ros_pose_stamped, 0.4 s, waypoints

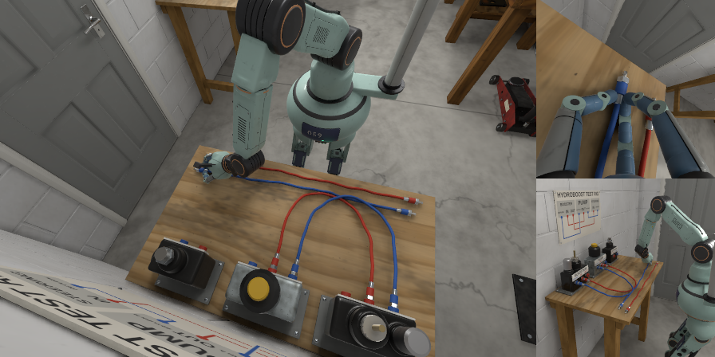R 365 -350 896, -13 -76 -64, -99 6 13, 6, tips 0 -22 146, 7 1 148, -4 1 147. Base. Camera 740 57 1631, -45 -22 -86, -29 95 -8
pose: {position: {x: 0.3649, y: -0.3503, z: 0.8958}, orientation: {x: 0.640, y: -0.641, z: 0.245, w: 0.346}}
gripper: {position: 0.0060}
thumb: {thumb_x: 0.0000, thumb_y: -0.0222, thumb_z: 0.1458}
index: {index_x: 0.0069, index_y: 0.0012, index_z: 0.1478}
middle: {middle_x: -0.0036, middle_y: 0.0011, middle_z: 0.1471}
base: {forward: 0.0000, left: 0.0000, turn_left: 0.000}

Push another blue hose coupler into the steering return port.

pose: {position: {x: 0.3760, y: -0.3477, z: 0.9271}, orientation: {x: 0.668, y: -0.611, z: 0.260, w: 0.334}}
gripper: {position: 0.0190}
thumb: {thumb_x: 0.0000, thumb_y: -0.0056, thumb_z: 0.1382}
index: {index_x: -0.0201, index_y: -0.0120, index_z: 0.1272}
middle: {middle_x: 0.0208, middle_y: -0.0119, middle_z: 0.1277}
base: {forward: 0.0002, left: 0.0000, turn_left: 0.000}
